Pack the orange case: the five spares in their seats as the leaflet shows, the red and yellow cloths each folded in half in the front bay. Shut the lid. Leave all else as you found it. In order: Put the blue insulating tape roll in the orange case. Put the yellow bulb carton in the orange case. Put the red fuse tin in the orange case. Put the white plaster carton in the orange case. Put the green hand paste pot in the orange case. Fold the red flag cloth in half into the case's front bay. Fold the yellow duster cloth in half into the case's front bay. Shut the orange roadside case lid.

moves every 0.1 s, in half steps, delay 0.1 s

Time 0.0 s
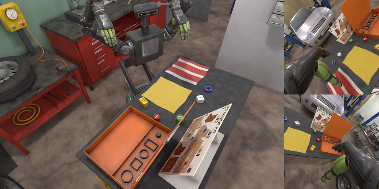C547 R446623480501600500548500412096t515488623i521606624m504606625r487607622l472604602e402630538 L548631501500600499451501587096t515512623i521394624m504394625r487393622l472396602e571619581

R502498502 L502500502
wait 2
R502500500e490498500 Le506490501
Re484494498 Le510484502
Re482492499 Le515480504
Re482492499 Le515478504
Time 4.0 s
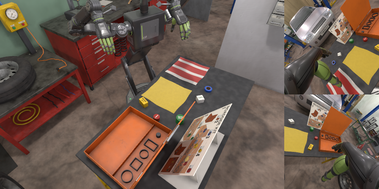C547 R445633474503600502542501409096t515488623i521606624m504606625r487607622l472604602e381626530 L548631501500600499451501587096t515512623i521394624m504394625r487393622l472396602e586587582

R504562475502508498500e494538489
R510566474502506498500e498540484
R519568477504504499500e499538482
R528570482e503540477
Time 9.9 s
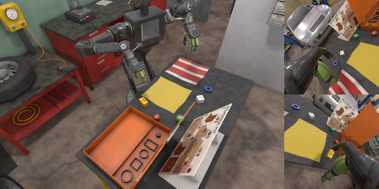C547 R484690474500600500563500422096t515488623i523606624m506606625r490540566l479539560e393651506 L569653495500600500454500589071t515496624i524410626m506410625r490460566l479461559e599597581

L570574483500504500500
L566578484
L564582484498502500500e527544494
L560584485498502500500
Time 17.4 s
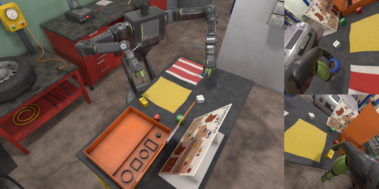C547 R484690474500600500563500422096t515488623i523606624m506606625r490540566l479539560e393651506 L602703490500600500507500600046t516484624i524423626m506422624r490457556l478459551e621635585

hold
B501497500
B503492501
B505485502
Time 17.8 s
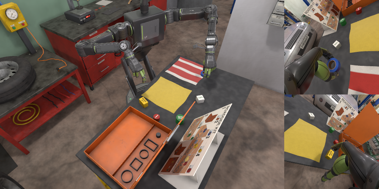C547 R484690474500600500563500422096t515488623i523606624m506606625r490540566l479539560e392651505 L602703489499600500506500600046t516484624i524422626m506423624r490457556l478459551e620635585

B506479503
B508473504
B511467505
B512462506
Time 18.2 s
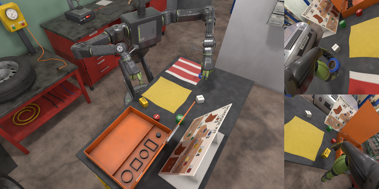C547 R478690467500600500563500423096t515488623i523606624m506606625r490540566l479539560e387651498 L595703483499600500505500600046t516484624i524422626m506423624r490457556l478459551e614635579

B513457506
B515453507
B517448507
B518444508
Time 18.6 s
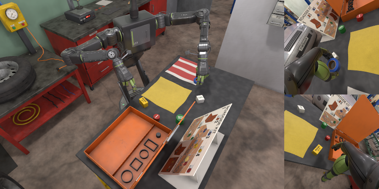C547 R467690452500600500565500424096t515488623i523606624m506606625r490540566l479539560e376651482 L584703470499600500503500600046t516484624i524422626m506423624r490457556l478459551e602635568

B519441508
B519439509
B520436509
B521435510
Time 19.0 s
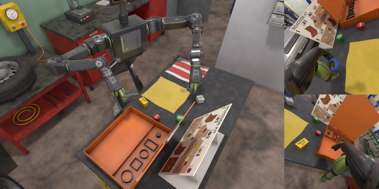C547 R452690431500600500567500426096t515488623i523606624m506606625r490540566l479539560e361651460 L568703453499600500501500600046t516484624i524422626m506423624r490457556l478459551e584635551

Lt503464489m500511497 B522433510
B522432510
B521432510
B521434510
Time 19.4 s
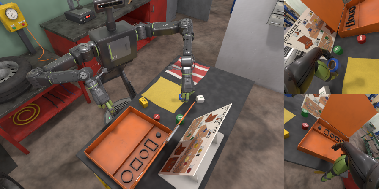C547 R436690408500600500569500428096t515488623i523606624m506606625r490540566l479539560e344651434 L552703433499600500498500600046t515484624i524423626m506422624r490457556l478459551e565635532

B521435509
B521436509
B520438509
B519441508
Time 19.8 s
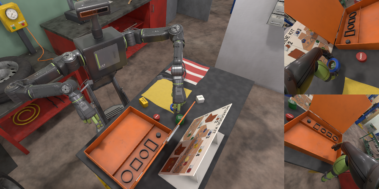C547 R421690385500600500571500430096t515488623i523606624m506606625r490540566l479539560e328651409 L536703413500600500495500600046t515484624i524423626m506422624r490457556l478459551e547635512

B517445508
B516449507
B515453507
B513458506
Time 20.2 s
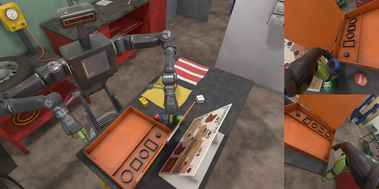C547 R409690365500600500573500431096t515488623i523606624m506606625r490540566l479539560e316651386 L523703396500600500493500600046t515484624i524423626m506422624r490457556l478459551e531635495

B512463506
B510468505
B508473504
B506480503
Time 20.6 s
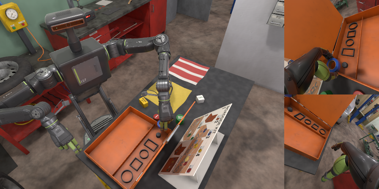C547 R402690352500600500574500433096t515488623i523606624m506606625r490540566l479539560e308651371 L516703385500600500491500600046t515484624i524423626m506422624r490457556l478459551e521635484

B505486502
B503492501
L503498504500500500500
hold
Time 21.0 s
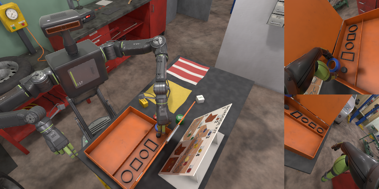C547 R399690348500600500574500433096t515488623i523606624m506606625r490540566l479539560e304651364 L513703381500600500491500600046t515484624i524423626m506422624r490457556l478459551e517635479

hold
hold
hold
L496510503
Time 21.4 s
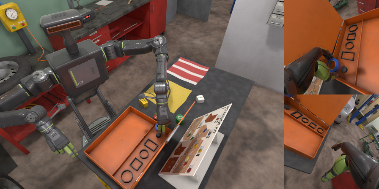C547 R400690348500600500574500433096t515488623i523606624m506606625r490540566l479539560e304651364 L513703381500600500491500600046t515484624i524423626m506422624r490457556l478459551e517635478

R500498502 L495522505498500500500
L495536507498500498500
L495544507498500498500
L493540507498500498500
